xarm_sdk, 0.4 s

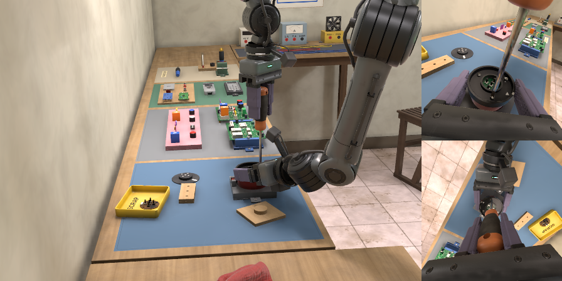R 330 56 210, 2 0 -100, 73 69 1, 33. L 343 37 57, 43 -85 -31, -89 -45 0, 81. Base. Camera 505 1181 544, -5 -94 -33, -100 7 -4
right.set_servo_cartesian([330.5, 55.9, 209.9, 179.4, 0.7, 133.3])
right.set_gripper_position(297)
left.set_servo_cartesian([343.2, 37.1, 57.3, 179.3, -71.7, -62.4])
left.set_gripper_position(729)
base.move(0.0, 0.0, 0.0)

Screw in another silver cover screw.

right.set_servo_cartesian([330.6, 55.8, 208.3, 179.9, 0.8, 134.2])
right.set_gripper_position(177)
left.set_servo_cartesian([343.2, 37.0, 57.4, 179.4, -71.7, -62.5])
left.set_gripper_position(650)
